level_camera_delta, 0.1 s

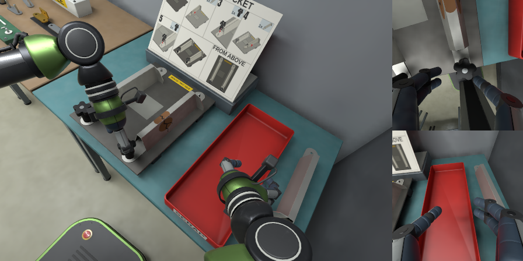R 179 436 189, 46 67 58, 78 0 -62, 59, tips 0 -39 145, 12 38 146, -12 38 146. L -142 482 292, 0 100 0, 54 0 -84, 59, tips 0 39 146, 12 -38 146, -12 -38 146. Base. Camera 568, 10 82 56, 99 -12 0

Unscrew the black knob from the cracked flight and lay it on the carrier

R500500500500500500501t500500500i500500500m500500500 L501502500500500500501t500500499i500500500m500500500 B500500500
